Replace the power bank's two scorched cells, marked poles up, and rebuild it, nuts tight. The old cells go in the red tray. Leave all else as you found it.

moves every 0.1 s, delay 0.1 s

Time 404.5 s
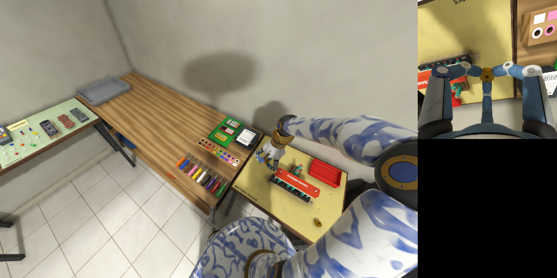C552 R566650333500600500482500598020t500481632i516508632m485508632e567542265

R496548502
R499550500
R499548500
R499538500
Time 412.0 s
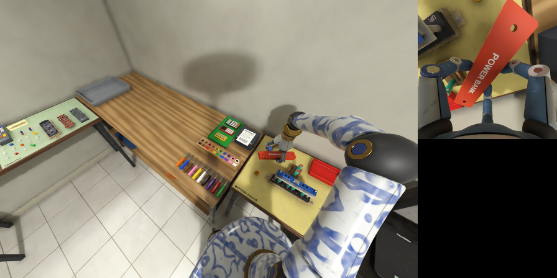C552 R588663352500600499503501600047t500464638i525515636m474515636e580559282

R500538499501489500500
R501528498501493500500
R500517499500496500500
R500510499
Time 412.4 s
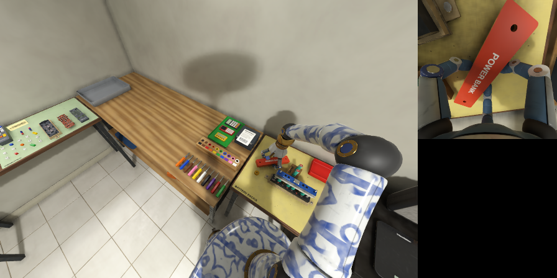C552 R588680352500600500486500599047t500464638i525515636m474515636e583567288

hold
hold
hold
Rt500508496i500496499m501496499
R500499500t500502500i500498500m500498500
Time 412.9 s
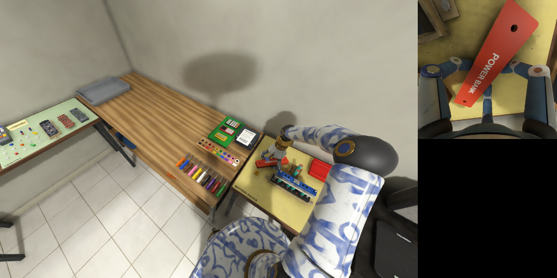C552 R588682352500600500485500599047t500464638i525515636m474515636e583568289

R500498500t500499501i500500501m500500501
R500496500t500499502i501501502m499500502
R500493500t500498502i502501503m498501503
R500490500t500499502i503501504m497501504
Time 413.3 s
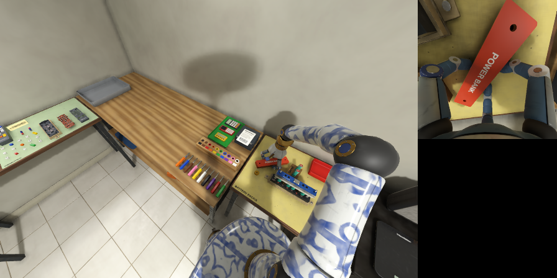C552 R588681352500600500485500599050t500462639i525516637m474516637e583568289

R501487500t500493506i505502507m495503507
R500487500t500496504i506503505m494503505
R500489500t500499502i506503502
R500492500t500502499m497502500
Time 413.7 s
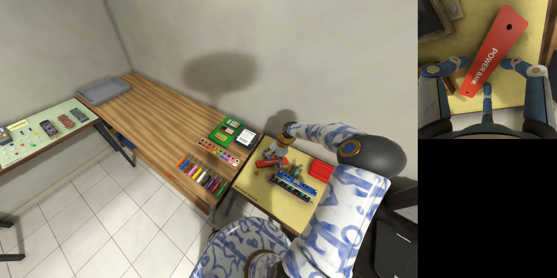C552 R588676353500600500485500599063t500456645i532519644m467519644e583566287

Ri503501500
Ri502501500m498501499
Rm499500500
Rm499500500
R500498500500501500500t500503497i498499497m502499497
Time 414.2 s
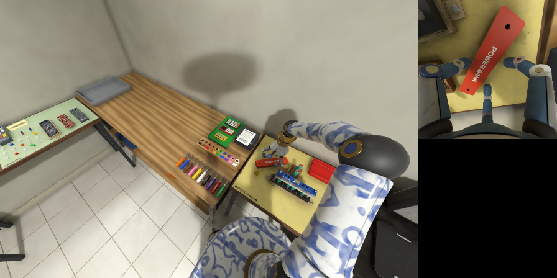C552 R588675352500600500485500599066t500458644i535520644m465521644e582565286

R500491500500503500500t500507493i493496490m507496490
R500482499500507500500t500512489i490494489m510494489
R501470496500512500500t500511492i491495493m509495493
R503461490500517500500i492495497m508495497
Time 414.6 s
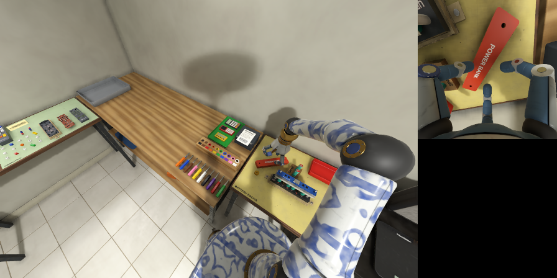C552 R588669352500600500492500600047t500468635i527516634m473516634e581563285

R506460479500521500500i497498499m503498499
R510466467500524500500t500502499i496498499m504498499
R513479458500523500500t500498502i499499500m501499500
R514490453500521501500t500498501i494497498m506497498
